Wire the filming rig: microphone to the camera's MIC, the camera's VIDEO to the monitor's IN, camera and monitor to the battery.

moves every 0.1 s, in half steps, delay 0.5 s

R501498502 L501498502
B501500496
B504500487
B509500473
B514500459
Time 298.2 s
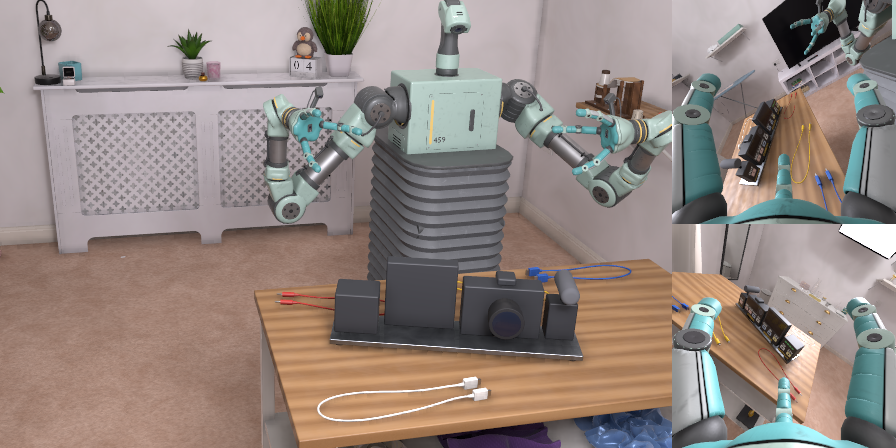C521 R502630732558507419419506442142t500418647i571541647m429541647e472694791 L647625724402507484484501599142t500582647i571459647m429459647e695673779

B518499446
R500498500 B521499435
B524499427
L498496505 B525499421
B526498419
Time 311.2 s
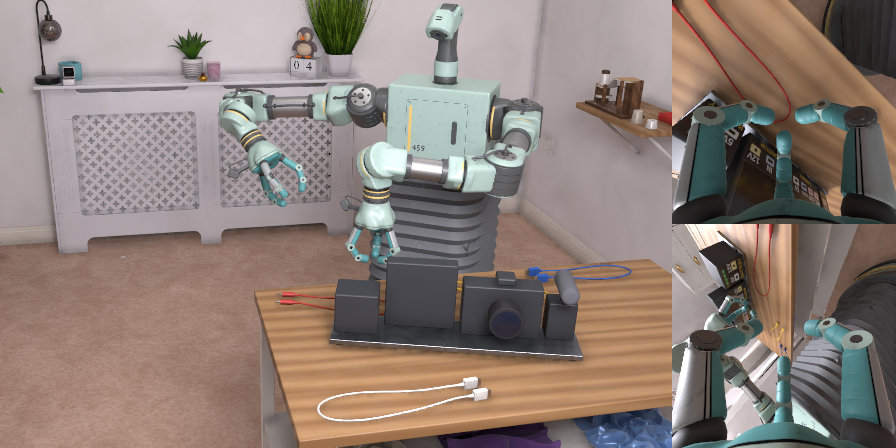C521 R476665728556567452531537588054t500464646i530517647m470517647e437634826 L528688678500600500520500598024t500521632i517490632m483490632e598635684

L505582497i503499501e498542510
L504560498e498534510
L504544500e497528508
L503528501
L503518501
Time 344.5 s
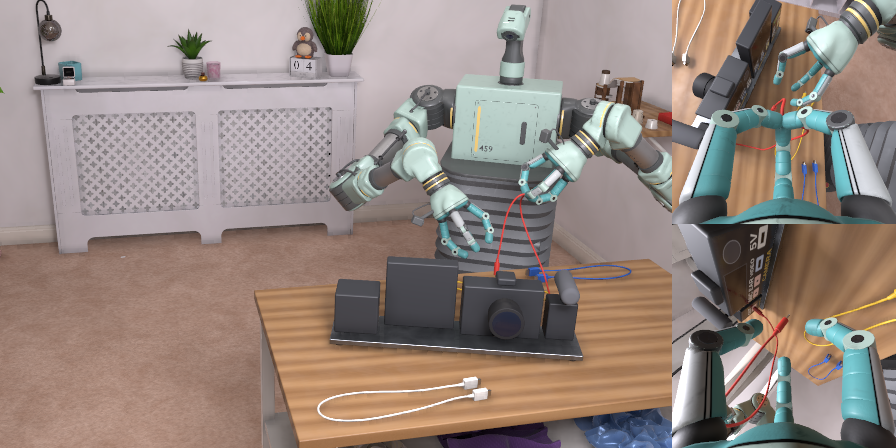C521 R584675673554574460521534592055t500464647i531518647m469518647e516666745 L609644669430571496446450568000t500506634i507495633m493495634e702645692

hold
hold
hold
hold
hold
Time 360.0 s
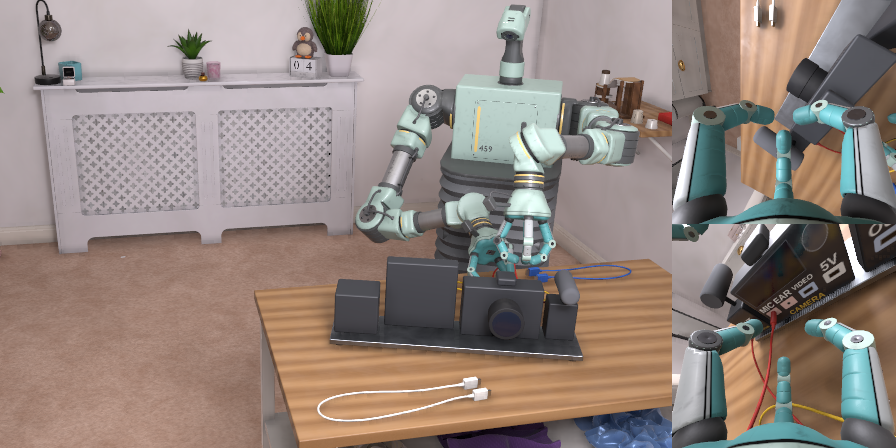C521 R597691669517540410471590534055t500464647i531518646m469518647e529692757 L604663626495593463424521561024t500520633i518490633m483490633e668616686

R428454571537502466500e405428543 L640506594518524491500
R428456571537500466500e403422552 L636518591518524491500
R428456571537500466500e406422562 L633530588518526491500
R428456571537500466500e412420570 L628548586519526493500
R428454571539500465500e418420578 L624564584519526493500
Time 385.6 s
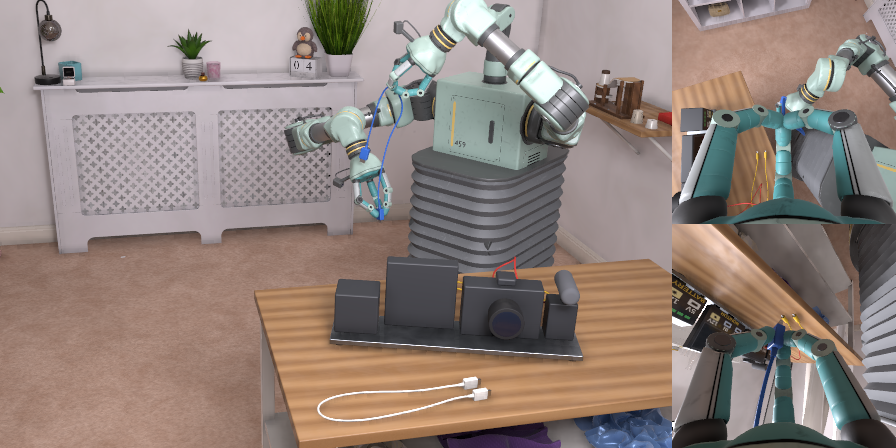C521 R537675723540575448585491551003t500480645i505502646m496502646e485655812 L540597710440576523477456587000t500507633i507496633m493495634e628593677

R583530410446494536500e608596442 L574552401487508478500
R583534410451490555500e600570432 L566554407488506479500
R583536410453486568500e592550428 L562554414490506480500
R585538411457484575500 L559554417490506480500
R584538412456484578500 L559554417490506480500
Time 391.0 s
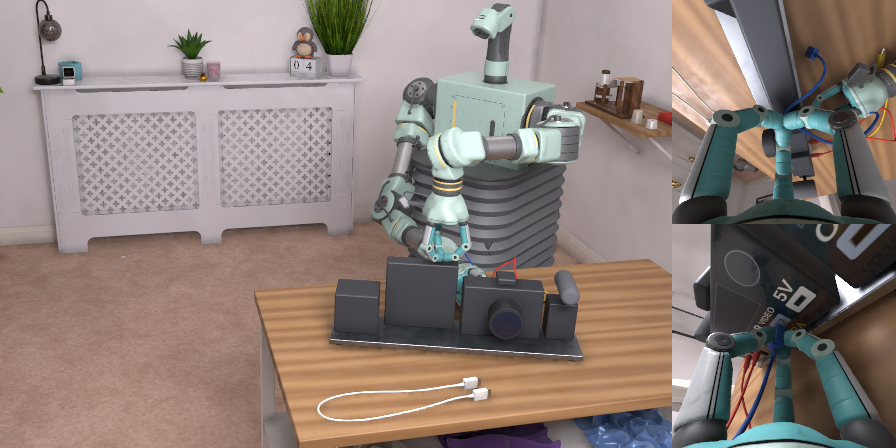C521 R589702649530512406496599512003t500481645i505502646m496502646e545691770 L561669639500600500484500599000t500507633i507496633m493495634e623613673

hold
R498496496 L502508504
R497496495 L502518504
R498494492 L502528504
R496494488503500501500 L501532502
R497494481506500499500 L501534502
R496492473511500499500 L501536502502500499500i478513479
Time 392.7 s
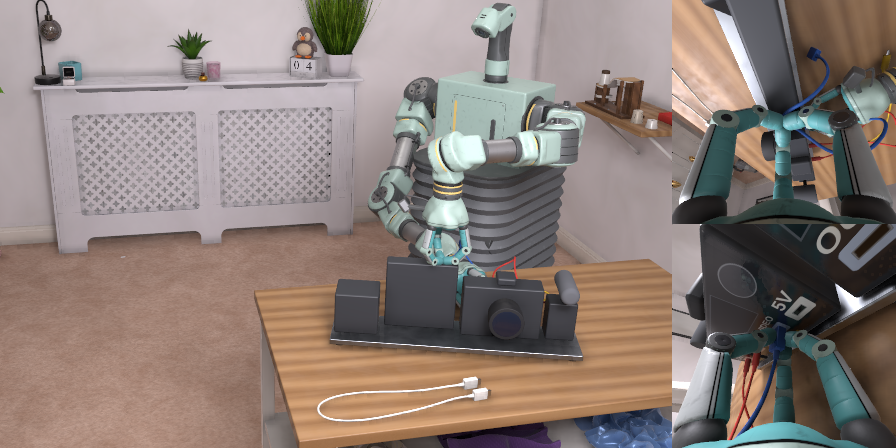C521 R589702647532519407496598518003t500483643i504503646m495503647e542684765 L561671639499600499484501599000t500507632i507495632m493495632e623615673

R498496501 L501506502
R499494507 L501494502
R499494507 L501484502
L501478502
L502478504m522513478
hold
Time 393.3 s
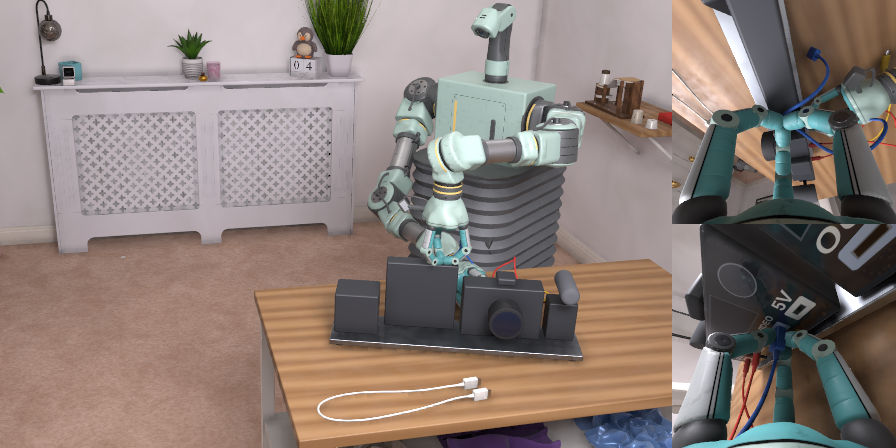C521 R589702647531519407496598519003t500482643i504503646m496503647e542684765 L561671639499600499484500599000t500507632i507495632m493495632e623615673

hold
hold
hold
Rt500530480i460477453m540477453 L503484505
R500494504502500499500t500521488i471483471m529483471 L504472509
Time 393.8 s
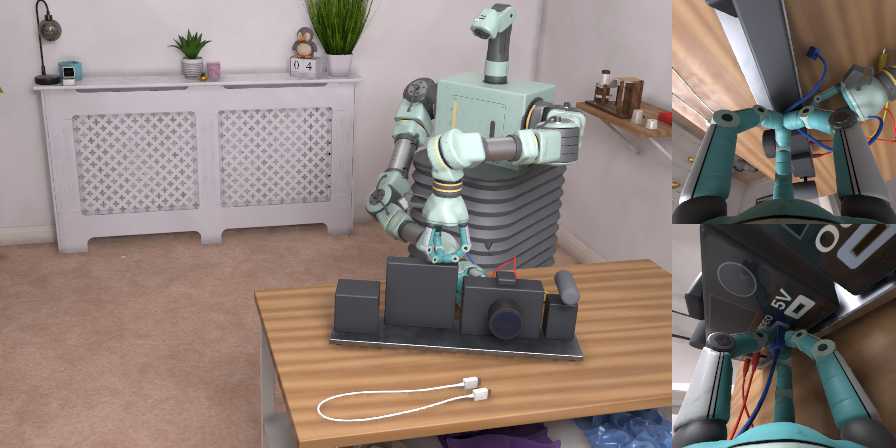C521 R589702647531519407496598519003t500482644i505503646m496503647e541685766 L561669639500600500484500599000t500507633i507496633m493495633e623613673

R500494504504500498500t500500498i500500493m500500493 L508460512
R500494504506500499500t500485503i523513500m477513500 L509456513501498502500
R499494507508500498500t500482503i526514501m474514501 L510454515502498504500
R499494512509500500500t500483503i523513503m476513503 L511450517504496507500
R499494516511500499500t500494501i511506501m489506501e483490497 L511446522505496511500
R498492523511500499500e477492503 L512444523506496513500
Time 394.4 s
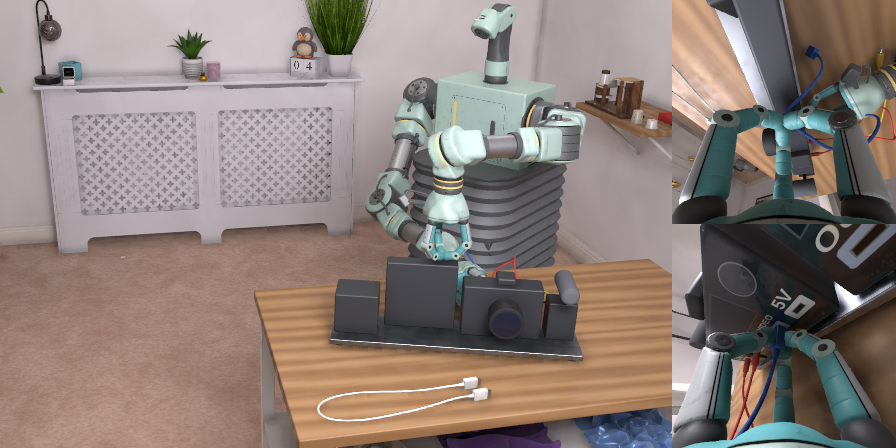C521 R589702647531520407497598520004t500482644i505503646m495503647e541685766 L561667639500600500484500599000t500507633i507496633m493495633e624611673

R492488538512502496500t500501500 L511444526505494515500
R486482554513502496500 L510448529506494517500
R474474569516504492500 L509452536508492521500
R464468580519504488500 L509458540512492523500
R450460589525506483500 L511464548513492527500
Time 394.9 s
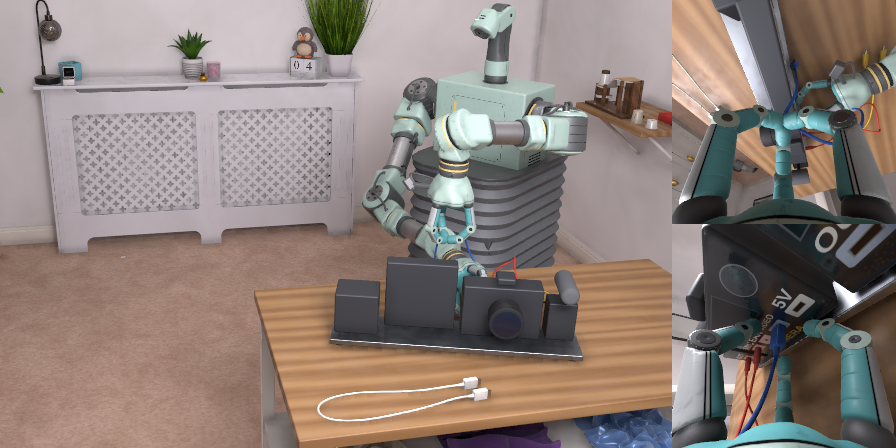C521 R589701648531525408497597525056t500463647i530518647m469518647e538683765 L563658642496600502482497598000t500507633i507496633m493495633e629606672

R441452596530508479500 L511470555516490528500
R432446601538512472500e407460546 L516476564517490530500
R428444603543514470500 L518480572518490531500
R426440603551518464500 L524484580519490533500
R424438603556518459500 L526486585520488535500
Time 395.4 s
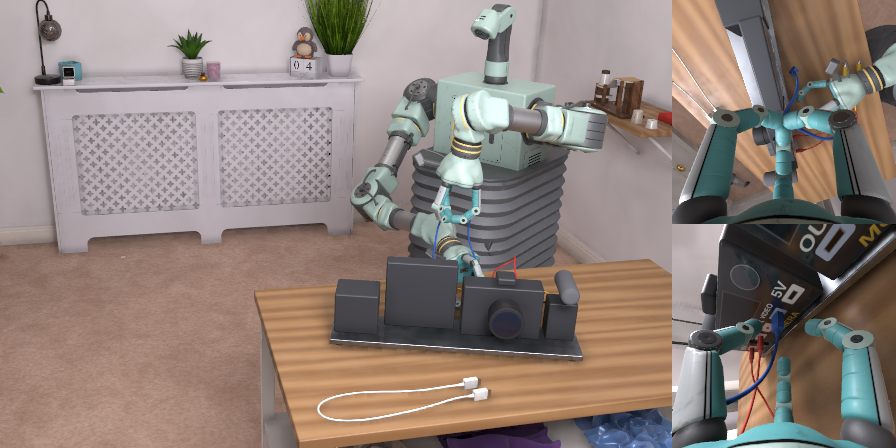C521 R585698659530533410502594535055t500464647i531518647m469518647e526682772 L564649648483598507478490597000t500507633i507496633m493495633e639606671

R423436601559520457500 L530490588522488536500
R424436598561520456500 L531492590522488536500
R428440585563522456500 L530496583520490532500
R433446567561522456500 L527496578519492529500
R445454543556520459500 L524496566514492524500
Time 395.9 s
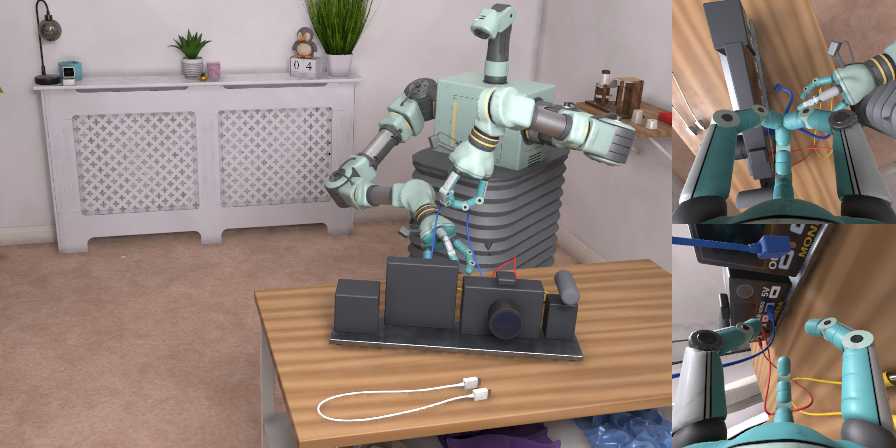C521 R571689679531550419524579557056t500464647i531518647m469518647e508672780 L567645660462591515476474594000t500507633i507496633m493495633e656614668

R456464519548516463500 L519496556512494521500
R470476499539512470500 L515496544511494517500
R483484484529510477500 L511496532509496513500
R492492484518506487500 L508496521
hold
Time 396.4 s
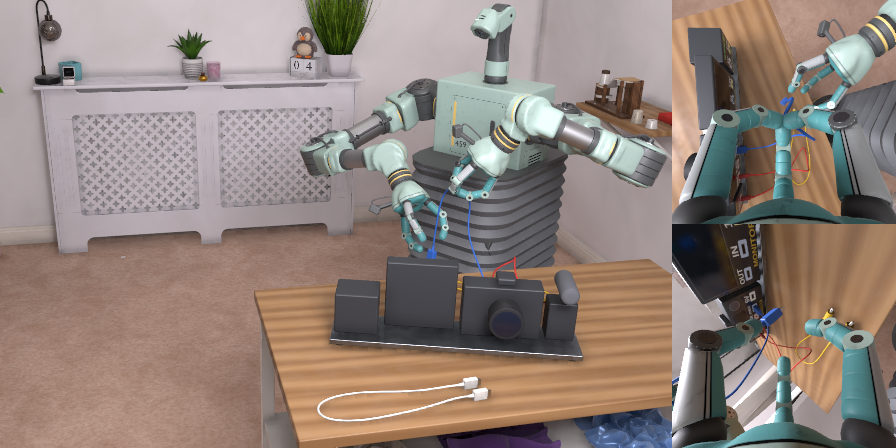C521 R557679696538569438551540576056t500464647i531518647m469518647e493652787 L572644676442578523477457587000t500507633i507496633m493495633e672625670

hold
hold
hold
L500498504
hold
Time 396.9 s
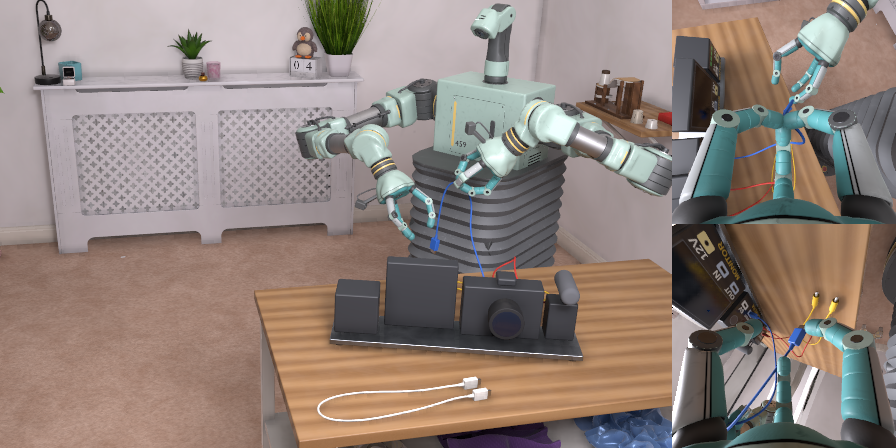C521 R553675695546574451562513578056t500464647i531518647m469518647e493645784 L575643683434571525478450584000t500507633i507496633m493495633e678628672

hold
hold
hold
hold
hold
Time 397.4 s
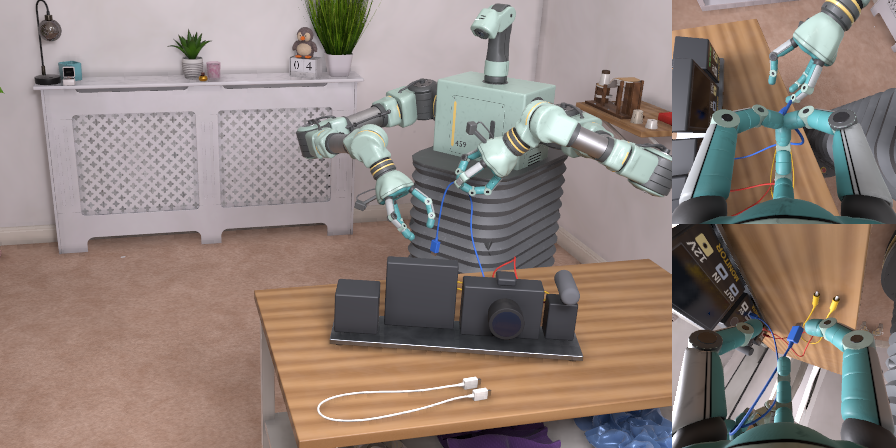C521 R553675695546574452562512577056t500464647i531518647m469518647e493645784 L575643684434570526478449583000t500507633i507496633m493495633e678629672

hold
hold
hold
hold
hold
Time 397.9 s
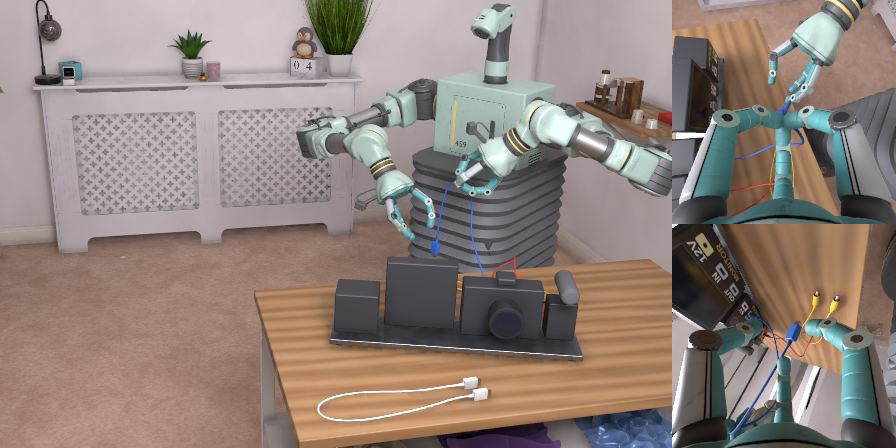C521 R553675695546574452562512577056t500464647i531518647m469518647e493645784 L575643684434570526478449583000t500507633i507496633m493495633e678629672

hold
hold
hold
hold
R512502507505504502500t500505500i496497500m505497500
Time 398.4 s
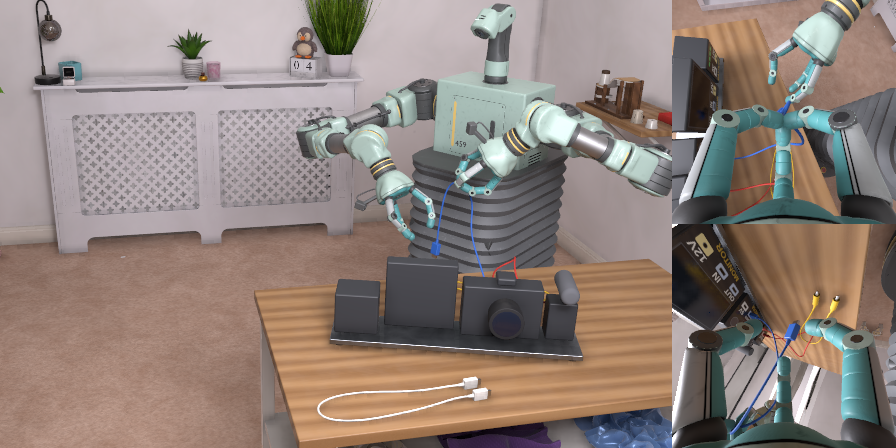C521 R553675695546574452562512577056t500464647i531518647m469518647e493645784 L575643684434570526478449583000t500507633i507496633m493495633e678629672

R523506511513508505500
R545514518521514507500t500502500i499499500m501499500
R557518521528520511500t500508498i490495497m510494497e528466448
R565524519530522512500t500501500i499500500m501499500e535462440
R563524511530522512500t500507498i491495497m509495497
R554526496525518510500t500498501i503502501m497502501
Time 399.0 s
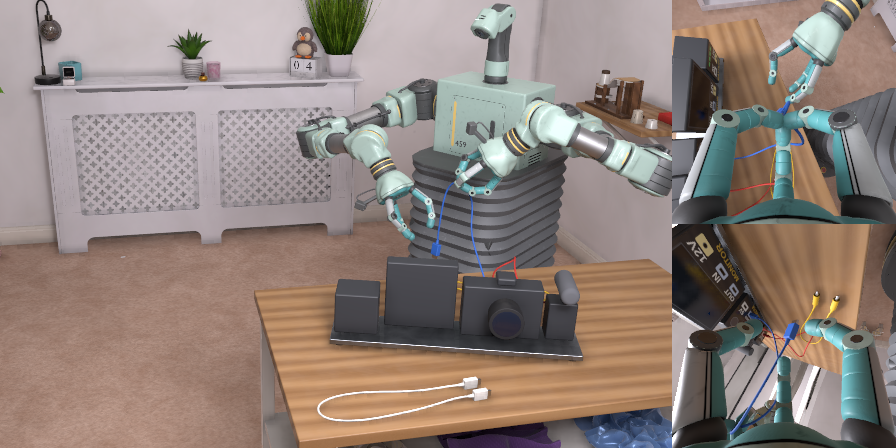C521 R553675695546575452563511577051t500466647i529517647m471517647e493644784 L575643684434570526478449584000t500507633i507496633m493495633e678629672

R541524484521514507500m496502501
R529520477516510505500
R518514478511506504500i502501501
R511508486
hold
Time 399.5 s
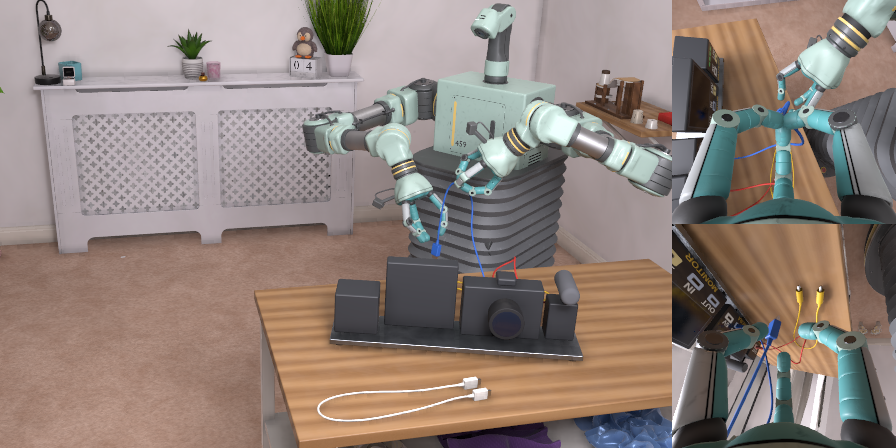C521 R564680698535586462572502570035t500473645i522513645m479512645e499637773 L575643684434570526478449583000t500507633i507496633m493495633e678628672

hold
hold
hold
Rt500494500i490494502m510494502
hold
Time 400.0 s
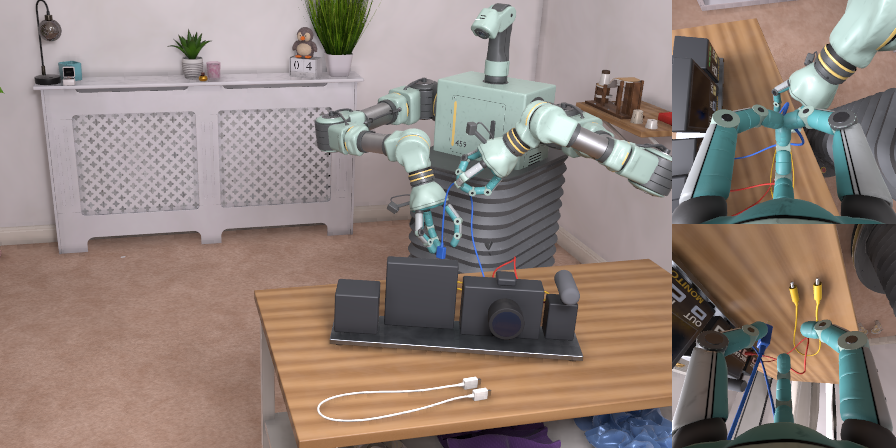C521 R569684694530590468575498566044t500470647i526515647m474515647e505635766 L575643684434570526478449583000t500507633i507496633m493495633e678628672

Ri488493501m512494501
Ri485491497m515492497
hold
hold
hold
